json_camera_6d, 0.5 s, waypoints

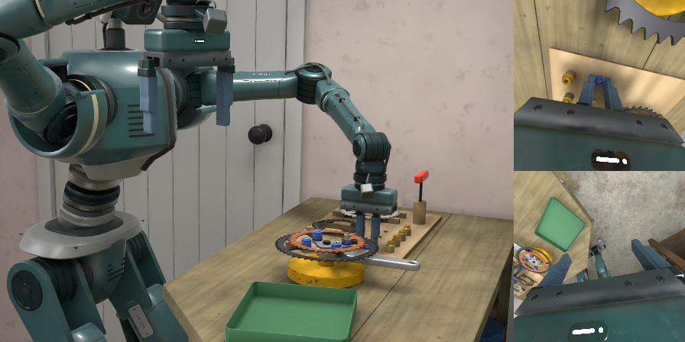R -92 -68 1003, -1 98 21, -74 13 -66, 110. L 237 154 1592, -1 98 20, -90 -9 42, 18. Base. Camera 1339, 1 -98 -20
{"right": {"position": [-0.092, -0.068, 1.003], "rotation": [0.667, 0.163, -0.727, -0.745, 0.126, -0.655], "gripper": 0.110}, "left": {"position": [0.237, 0.154, 1.592], "rotation": [-0.428, 0.175, -0.887, -0.904, -0.094, 0.418], "gripper": 0.018}, "base": [0.000, 0.000, 0.000]}

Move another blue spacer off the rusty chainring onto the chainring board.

{"right": {"position": [-0.092, -0.068, 1.003], "rotation": [0.667, 0.163, -0.727, -0.745, 0.126, -0.655], "gripper": 0.110}, "left": {"position": [0.237, 0.149, 1.591], "rotation": [-0.428, 0.175, -0.887, -0.904, -0.093, 0.418], "gripper": 0.033}, "base": [0.000, 0.000, 0.000]}
